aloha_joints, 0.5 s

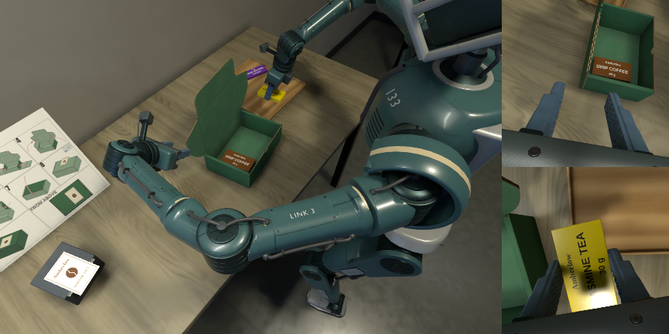R joints 98 46 -115 108 75 -62 68, 489 -203 125, 27 2 -96, -3 -100 -2, 49. L joints 86 45 -92 62 137 -73 -82, 576 216 219, 1 -73 -68, -100 -1 -1, 45. Torso joints 431. Base. Camera 152 583 863, 28 -51 -81, -89 -46 -2
[1.506, 0.790, -1.610, 1.080, 2.387, -1.281, -1.438, 0.41, 1.714, 0.807, -2.015, 1.877, 1.310, -1.081, 1.190, 0.44, 0.431, 0.000, 0.000, 0.000]

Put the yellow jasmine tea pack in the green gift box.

[1.507, 0.790, -1.610, 1.082, 2.387, -1.281, -1.437, 0.41, 1.680, 0.474, -1.953, 1.771, 1.333, -1.140, 1.362, 0.43, 0.430, 0.000, 0.000, 0.000]
